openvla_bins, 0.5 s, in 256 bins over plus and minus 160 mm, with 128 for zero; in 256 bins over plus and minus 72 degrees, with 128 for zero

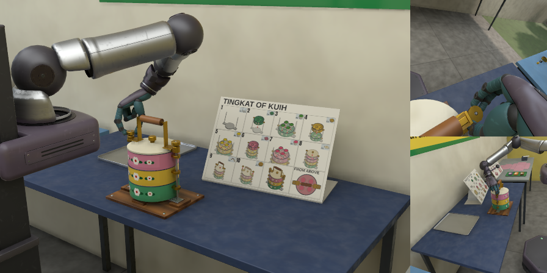R -235 -19 1580, 1 99 12, -100 0 5, 20, tips 15 29 124, 24 64 125, 7 64 125, -10 40 58, -21 40 52. Base. Camera 659, -1 -95 -30

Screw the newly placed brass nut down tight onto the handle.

128 128 128 128 132 130 15 128 128 128 128 128 128 128 128 128 127 129 127 128 129 127 128 128 128
